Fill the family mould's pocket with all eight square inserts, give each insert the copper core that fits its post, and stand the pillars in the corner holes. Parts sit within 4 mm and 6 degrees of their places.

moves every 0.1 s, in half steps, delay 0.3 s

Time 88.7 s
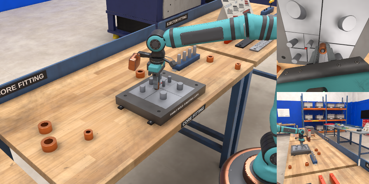C532 R515677550500600501464501407023

R502498500
R504488499
R504472499
R506450501
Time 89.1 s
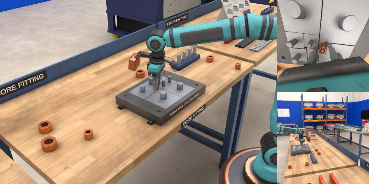C532 R515677550500600500464500407034

R511428505
R535424519
R570438541500498500500
R601462561500496500516
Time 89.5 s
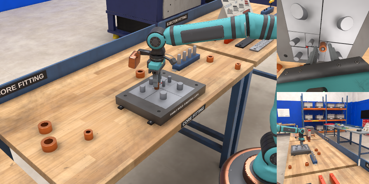C532 R515671550500600501464501407034

R619486573500494500500
R625502576500494500500
R627510576
R627512576500496500500
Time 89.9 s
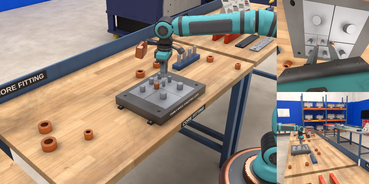C532 R529663558500600500465500406050

R627512576502494500500
R627514576502494500500
R627514576502494500500
R625514576
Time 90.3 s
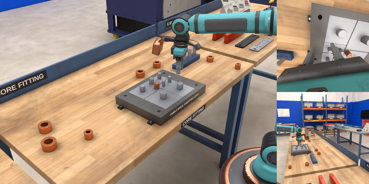C532 R549665570500600500468500405050

R625514576500494498500
R627512576
R627514576502494498500
R627512576502494500500
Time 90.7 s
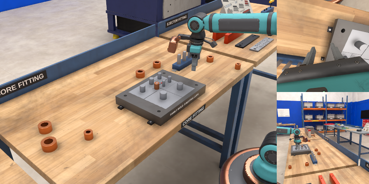C532 R569668582499600500471500404050

R627514576
R628514578502494498500
R628514578
R627512576502494498500
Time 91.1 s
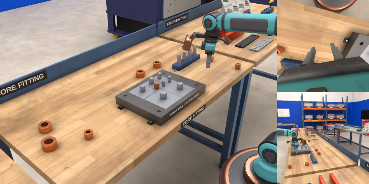C532 R590670595499600500474499403050

R627512576
R625512576500494498500
R623514574500494498500
R612514568
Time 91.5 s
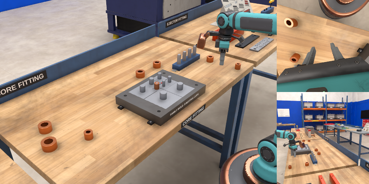C532 R610672607499600500477500403050

R599514559502496498500
R575518544
R548522528
R524522513
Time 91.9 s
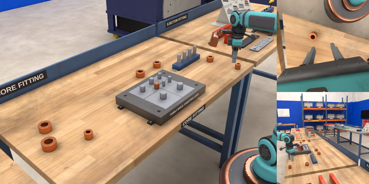C532 R628675618499600499479499402050

hold
hold
hold
hold
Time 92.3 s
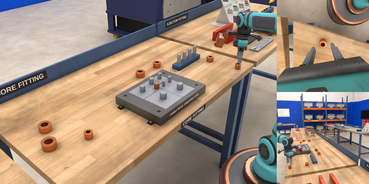C532 R634678622500600500480500402050

R500500500
R500512498
R500526498
R499540496
R500546498
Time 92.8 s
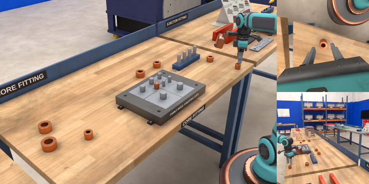C532 R634679622500600500480500402050

R500540498
R500528498500500500460
R500514498500500500460
R502506498500500502460
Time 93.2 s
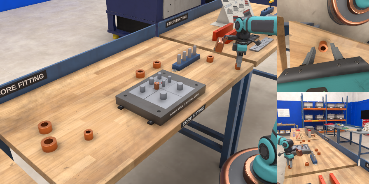C532 R634686622500600500480500402050

R502502498500500502490
R502502498500500500490
R502502498500500500490
R500502498500500500490
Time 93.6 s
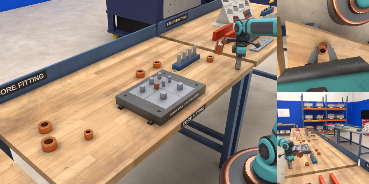C532 R634688622500600500480500402029

R500502498500500500490
R500502498500500500490
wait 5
R495488497
R489476491
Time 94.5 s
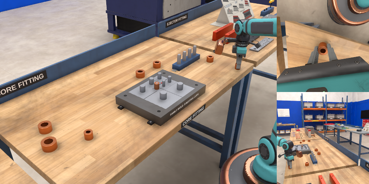C532 R634688622500600500480500402028

R467462476
R442456461
R414458445
R394462434
R385466427
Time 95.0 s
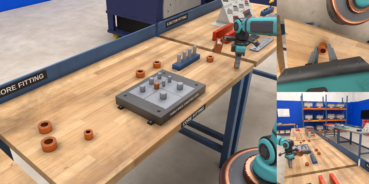C532 R630684619500600500480500402028

R381468423
R379470424
R379470424
R379470424
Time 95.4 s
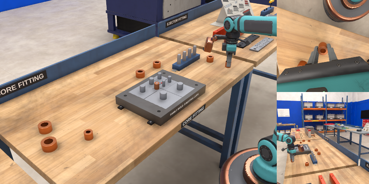C532 R612678608501600500480500402028

R379470424
R378470422
R378470422
R378470422
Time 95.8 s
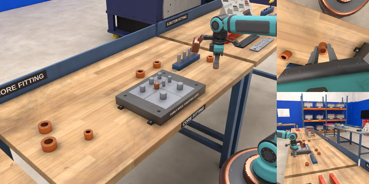C532 R592674597500600500480500402028

R379470424
R379470424
R379470424
R377470424
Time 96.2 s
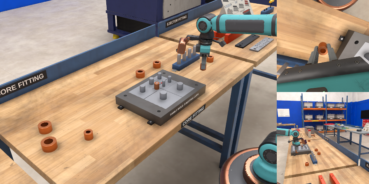C532 R572669585500600500480500402028

R379470424
R376472422
R379472424
R383478425
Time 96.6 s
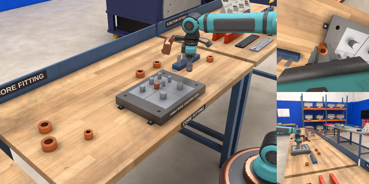C532 R552665573500600500480500402028

R392488432
R412504443
R432522457
R460528473
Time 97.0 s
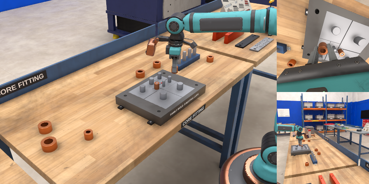C532 R533662561500600500480500402028

R482528486
hold
hold
hold
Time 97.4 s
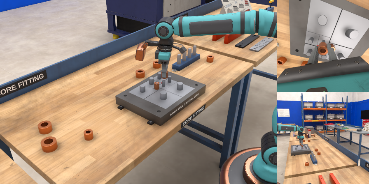C532 R524666555500600500480500402028

R502498502
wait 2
R502498500
R502502500
R500504500
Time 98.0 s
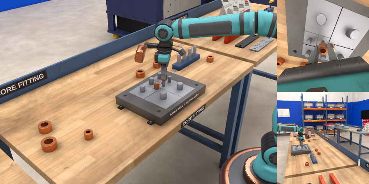C532 R524667555500600500480500402028

R502508500
R502510500
R502510500
R502510500
R502512500
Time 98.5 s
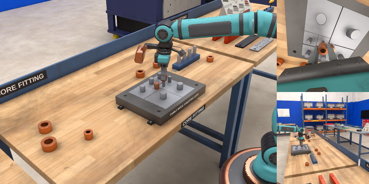C532 R524668555500600500480500402028

R502512500
R502512500
R502510500
R502512500
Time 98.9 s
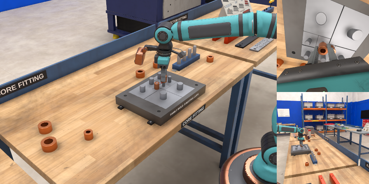C532 R524671555500600500480500402028

R502512500
R502512500
R504512499
R504512499
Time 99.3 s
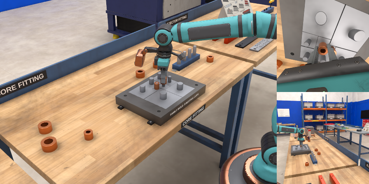C532 R524673555500600500480500402028

R504512499
R502512500
R502510500
hold
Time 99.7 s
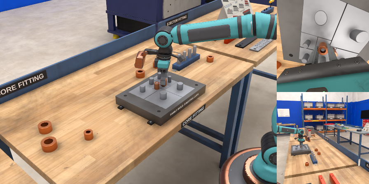C532 R524675555500600500480500402028

hold
hold
R502502500500500500512
R502500500
R502488500
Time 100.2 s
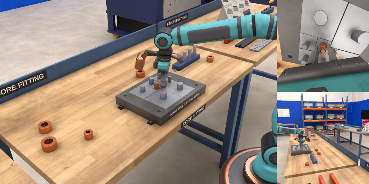C532 R524676555500600500480500402028

R502472500
R500450498
R495428493
R476424471500498500500
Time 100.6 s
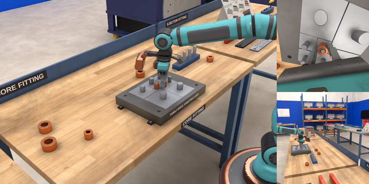C532 R524676555500600500480500402040

R448438442500496500500
R420466416500494500515
R406488400500494500500
R401502394500494500500
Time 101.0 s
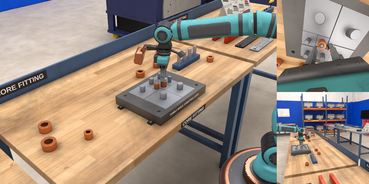C532 R521666553500600500480500402040

R403508392500494500500
R401512392498494500500
R401514392498494500500
R401514394498492502500
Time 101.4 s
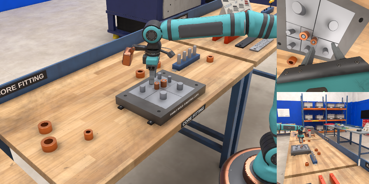C532 R506664538500600501484501401055

R403512394
R403512394500494502500
R401512392500494500500
R401512392500492500500
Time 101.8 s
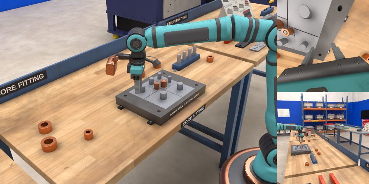C532 R489666520500600500488500401055

R401512392
R401512394498494500500
R401512394498494500500
R403514396498494500500
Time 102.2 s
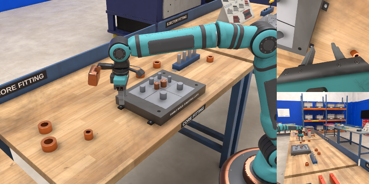C532 R473669503500600501491501400055

R405516396498494502500
R415520407498494502500
R429526421
R450530444500496500500
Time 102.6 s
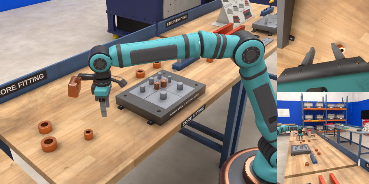C532 R458671488501600500494500400055

R471532468
R488526485
hold
hold
